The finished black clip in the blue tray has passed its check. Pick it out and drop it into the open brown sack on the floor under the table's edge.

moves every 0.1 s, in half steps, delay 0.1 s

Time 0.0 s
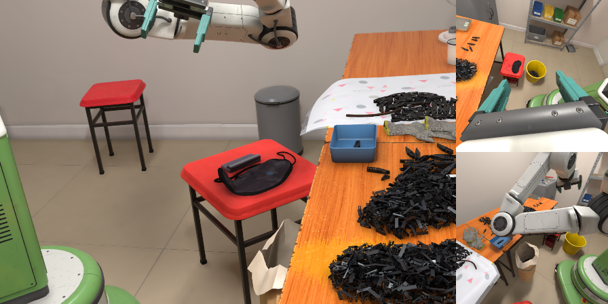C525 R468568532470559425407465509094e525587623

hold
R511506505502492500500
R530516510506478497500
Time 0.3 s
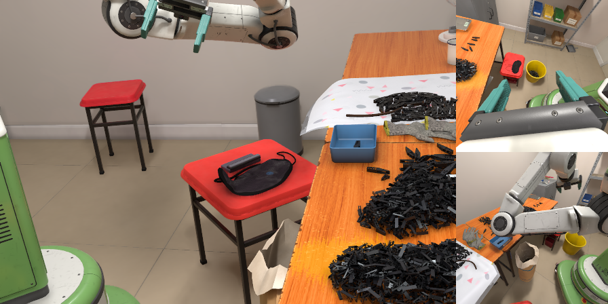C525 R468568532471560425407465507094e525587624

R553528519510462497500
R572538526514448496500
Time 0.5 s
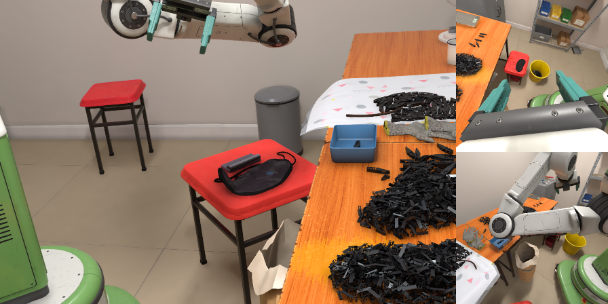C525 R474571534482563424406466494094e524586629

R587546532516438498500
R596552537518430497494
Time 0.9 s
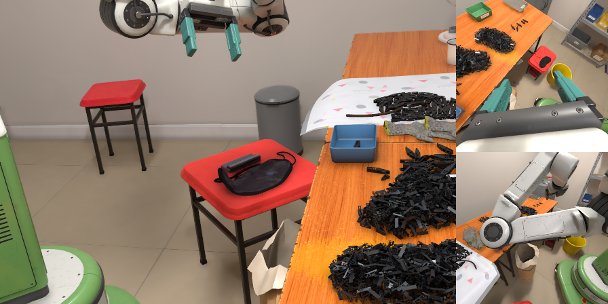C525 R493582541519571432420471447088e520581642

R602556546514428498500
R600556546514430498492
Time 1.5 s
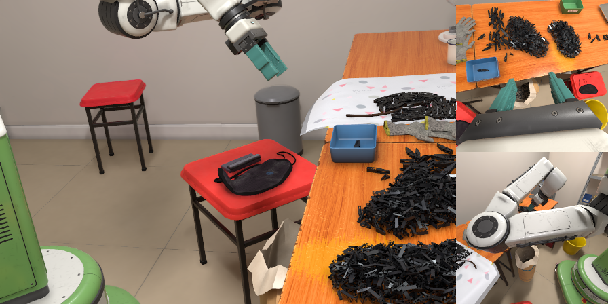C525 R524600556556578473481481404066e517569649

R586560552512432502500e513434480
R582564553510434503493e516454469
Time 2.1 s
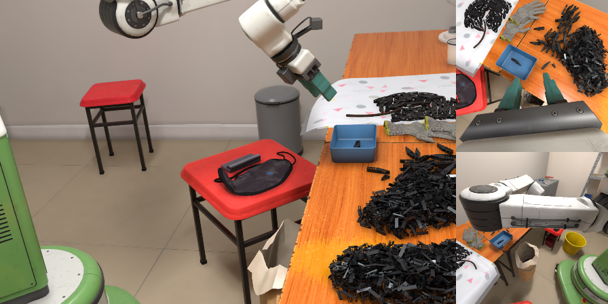C525 R550621573554580525551492415045e522557640

R556576555507434505500e518512459
R550580555507436507500e517526461
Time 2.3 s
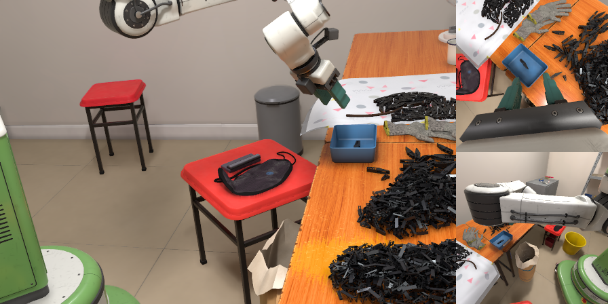C525 R555626578547581536566495425045e523558638

R542578551505446505500e512542474
R531570544503460504500
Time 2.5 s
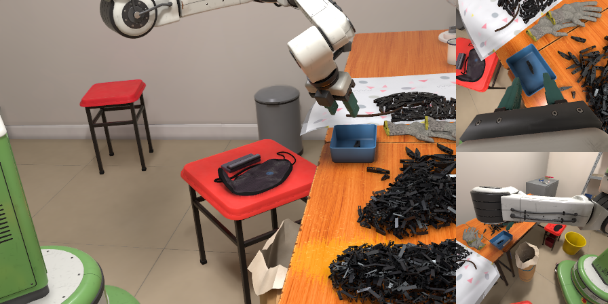C525 R560635584535581548582498443045e525560634

R521558535502476502500
R516542526
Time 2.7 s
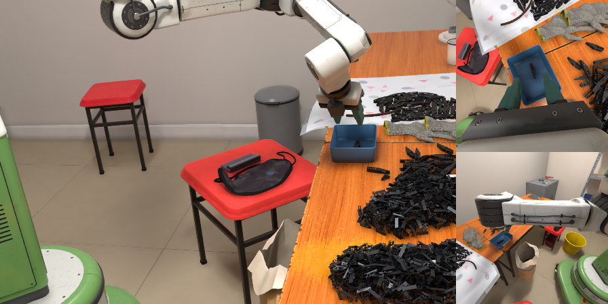C525 R564644589527580553589500455045e525568632

R508526513
R503510506
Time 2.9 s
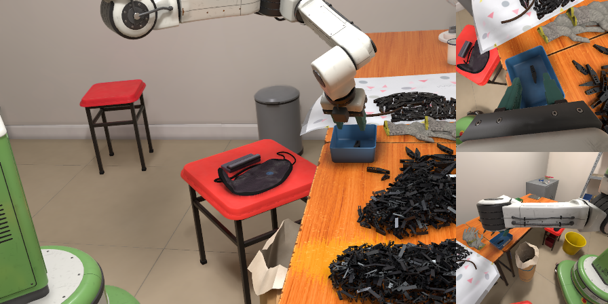C525 R565647591527580553590500456045e525570632

hold
hold
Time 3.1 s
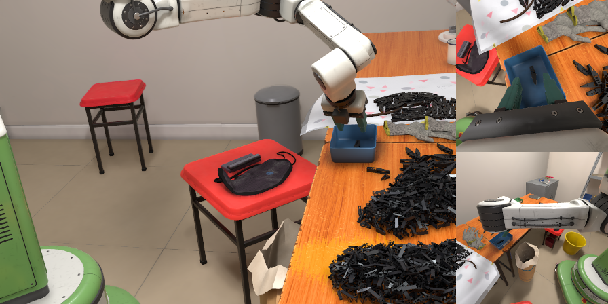C525 R565647591527580553589500455045e525570633

hold
R500502500500500500484
R505514507
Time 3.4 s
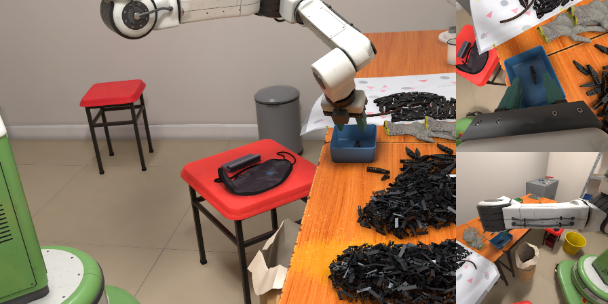C525 R565647591527580553589500455045e525570633

R508530515
R513542522
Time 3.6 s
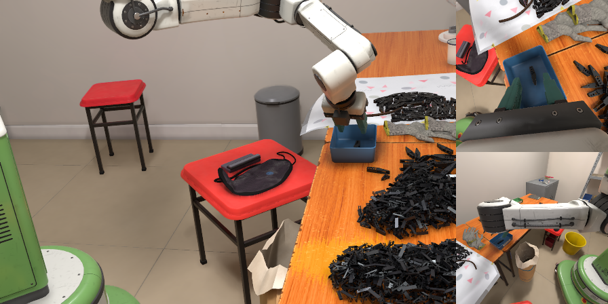C525 R566649592527580553589500455042e525570633

R516546524
R511544523
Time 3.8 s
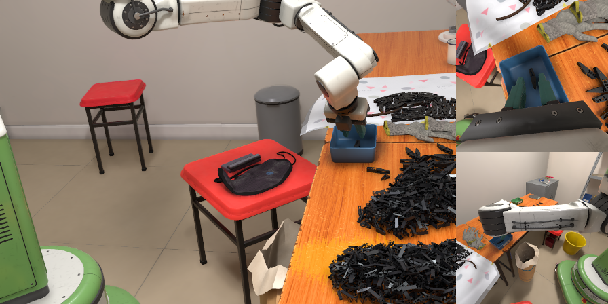C525 R567654594527580553589500455029e524573634

R509536519500500500500e496516503
R506524513e498508500
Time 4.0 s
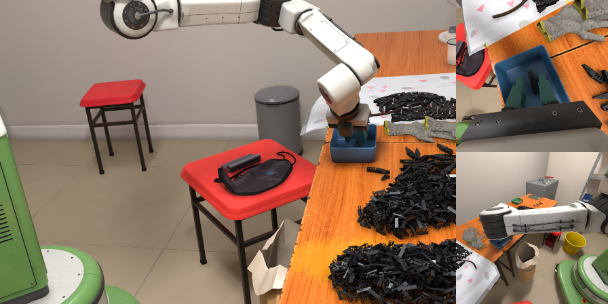C525 R569660597526580553590500455029e524577634

R505514507e498504502
R503508504
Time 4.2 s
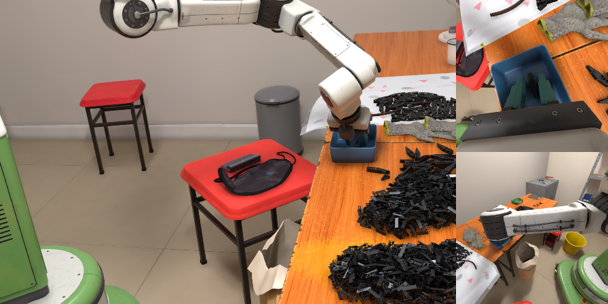C525 R569661598527580553590500455029e524577634

hold
hold
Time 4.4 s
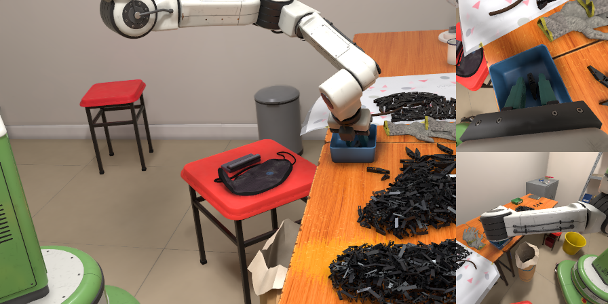C525 R569662598527580553590500455029e524577634

R500498500500500500481
hold
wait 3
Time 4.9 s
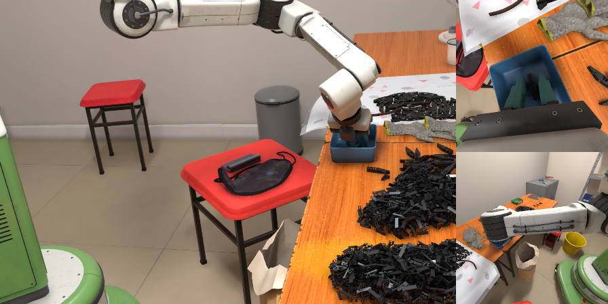C525 R569662598527580553590500455023e524577634

hold
hold
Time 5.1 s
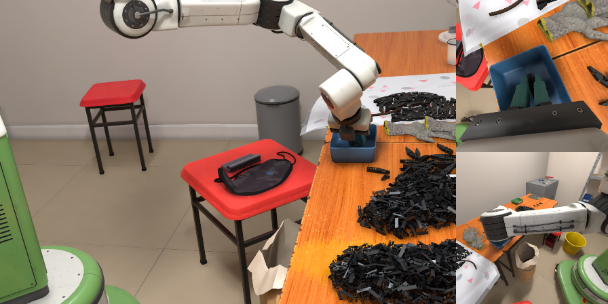C525 R569662598527580553590500455014e524577634

hold
R500500500500500500496
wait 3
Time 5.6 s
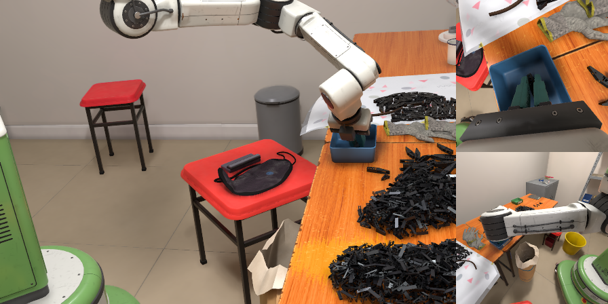C525 R569662598526580553590500456014e524577634

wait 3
R495484495
R490468489
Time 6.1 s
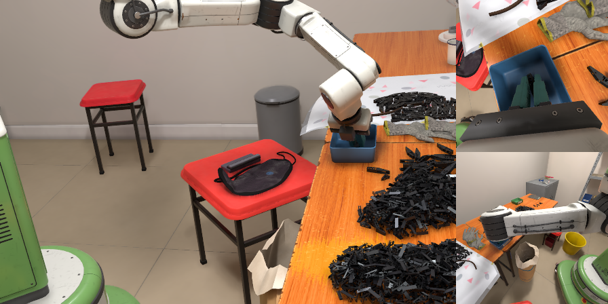C525 R569661598527580553590500455014e524577635

R479452481
R464446471
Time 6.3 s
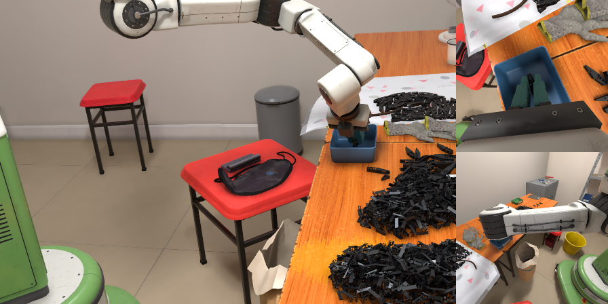C525 R567656596527580553589500455014e524574635

R441448458e507476489
R422458449e512466474
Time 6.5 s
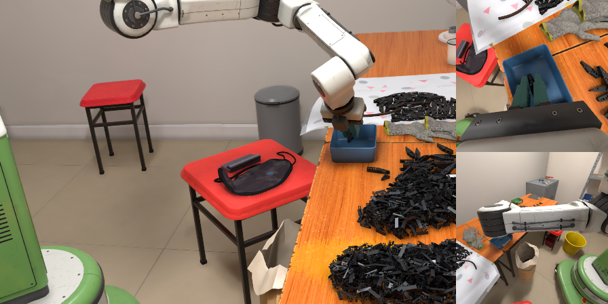C525 R561650592527580553589500455014e524572634

R409478442e518466455
R405498443e521468447
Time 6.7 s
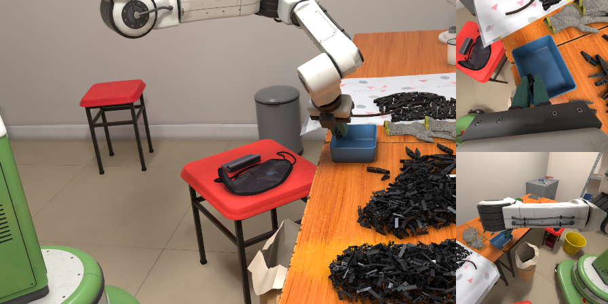C525 R552647586527580553589499455014e526568630

R406520447500508502500e516494445
R410538450498516502500e511522448
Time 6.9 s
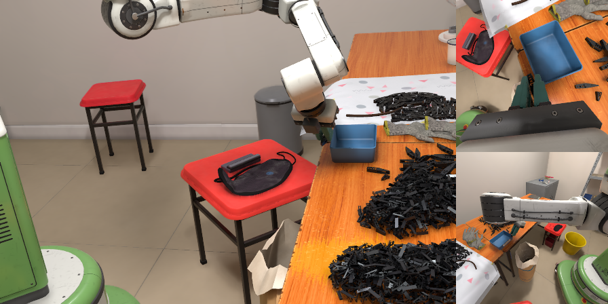C525 R542649580528580553588500453014e528566624

R419560453498526502500e509540448
R429572458498534502500e505550449
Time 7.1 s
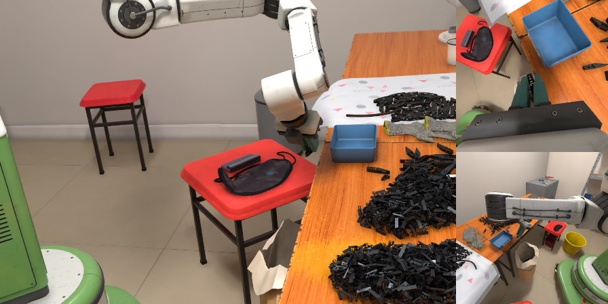C525 R533655575532581549584500445014e529570618

R440586464498538502500e501556451
R453596470498540502500
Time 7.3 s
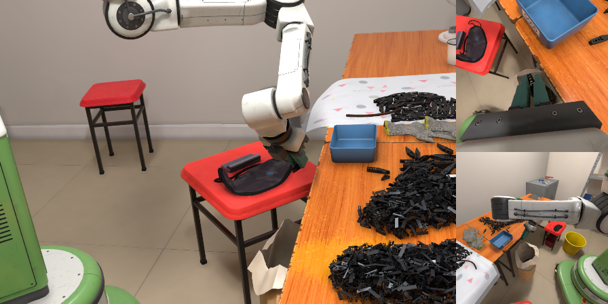C525 R527664571538581544575500434014e529576613

R464602477498540502500e490570471
R473606482498538502500e485572480
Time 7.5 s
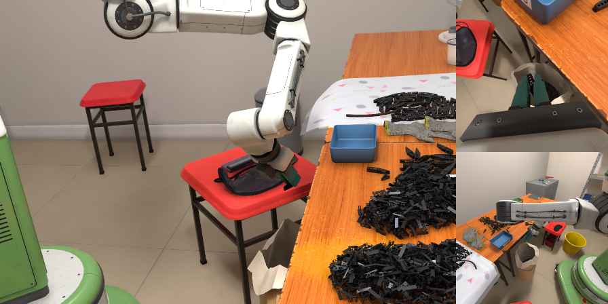C525 R523675569544581538565501424014e528584609

R482610484498538502500e485564480
R488610488498540502500e485554478
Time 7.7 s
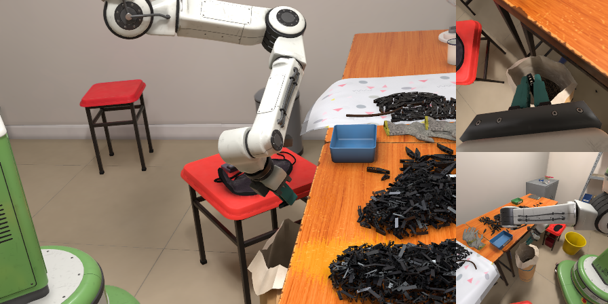C525 R521684567547582533557501418014e527587608

R493610493496540501500e483552480
R497608494496538501500e482550486
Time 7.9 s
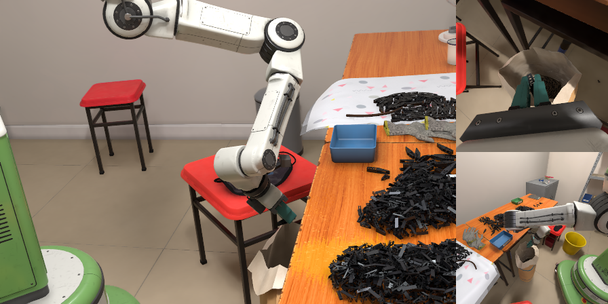C525 R520699566552582524541501409014e525596605

R499598496498530502500e475560506
R502582498500520502500e472558514
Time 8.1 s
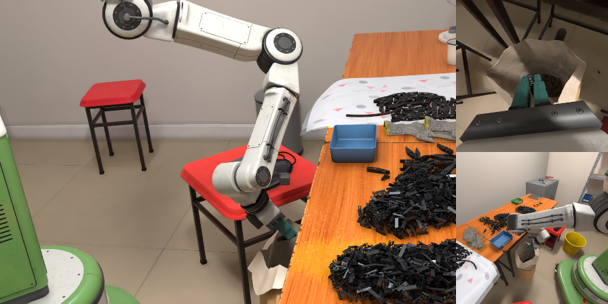C525 R520710566554583517530500405014e522603604

R500560500500510500500
R500538500
